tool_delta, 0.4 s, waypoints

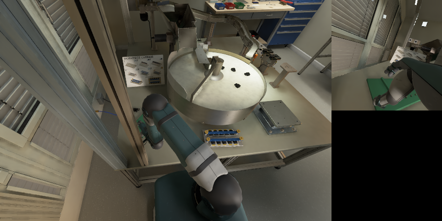R -199 855 489, -53 81 27, -23 -43 87, 70, tips 15 5 125, 24 89 126, 6 89 125. Base. Camera 919, 0 79 62, 100 0 0

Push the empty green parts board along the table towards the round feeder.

R490484519500500500482t500506500i500493500m500492500
